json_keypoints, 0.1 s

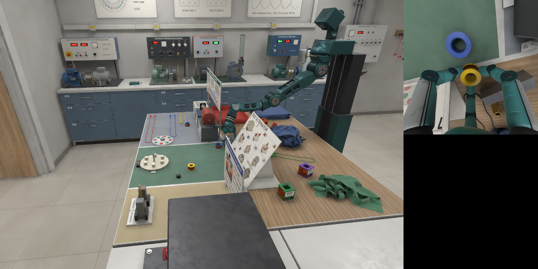R 675 66 27, 0 0 -100, -72 -70 0, 33, tips 0 -26 152, 22 13 152, -21 12 152. Base. Camera 1030 1432 752, -12 -90 -42, -99 13 -1
{"arm": {"points": [675.5, 66.3, 147.3, 694.6, 84.9, 27.3, 656.3, 47.7, 27.3], "thumb": [0.0, -25.7, 151.8], "index": [22.1, 12.8, 151.8], "middle": [-20.5, 11.9, 152.0]}, "base": [0.0, 0.0, 0.000]}

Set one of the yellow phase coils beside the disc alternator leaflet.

{"arm": {"points": [675.5, 66.4, 144.1, 689.6, 79.8, 24.1, 661.9, 52.9, 24.1], "thumb": [0.0, -4.9, 142.7], "index": [-3.8, -2.2, 136.9], "middle": [5.4, -3.1, 136.1]}}
